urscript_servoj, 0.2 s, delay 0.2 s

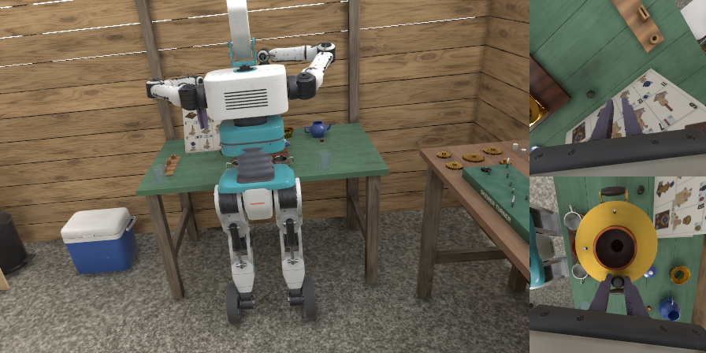R joints 105 28 -91 110 -75 92 3, 383 -77 1023, 0 0 -100, 98 -19 0, 27. L joints 89 46 -96 79 91 -83 3, 540 300 898, 0 0 -100, 50 86 0, 19. Torso joints 373. Base. Camera -1606 -115 1619, 89 4 -45, 0 -100 -10
servoj([1.8304, 0.4934, -1.5845, 1.9236, -1.3155, 1.5982, 0.0547]) # right
rq_move(202) # right
servoj([1.5530, 0.7942, -1.6770, 1.3801, 1.5841, -1.4526, 0.0580]) # left
rq_move(218) # left
set_torso([0.373])
set_base([0.000, 0.000, 0.0000])

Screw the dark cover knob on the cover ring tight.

servoj([1.8831, 0.4890, -1.6434, 1.9197, -1.2832, 1.5510, 0.8935]) # right
rq_move(214) # right
servoj([1.5533, 0.7938, -1.6768, 1.3785, 1.5848, -1.4531, 0.0568]) # left
